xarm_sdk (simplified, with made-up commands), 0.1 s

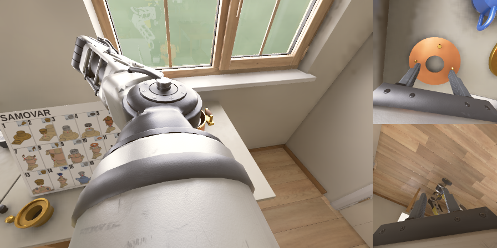R 320 -320 364, 0 0 -100, -73 -68 0, 42. L 27 686 49, 0 0 -100, 12 -99 0, 70. Base. Head 80 43. Camera 55 81 529, 13 72 -69, 98 -18 0
right.set_servo_cartesian([319.5, -319.5, 363.8, -180.0, 0.3, -47.3])
right.set_gripper_position(322)
left.set_servo_cartesian([27.2, 685.8, 48.8, 179.8, -0.2, 6.8])
left.set_gripper_position(538)
base.move(0.0, 0.0, 0.0)
head.move(79.6, 43.3)

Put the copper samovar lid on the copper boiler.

right.set_servo_cartesian([319.5, -319.5, 363.9, -180.0, 0.3, -47.3])
left.set_servo_cartesian([28.4, 686.6, 45.8, 179.8, -0.1, 6.8])
base.move(-0.1, 0.0, 0.0)
head.move(79.5, 43.3)
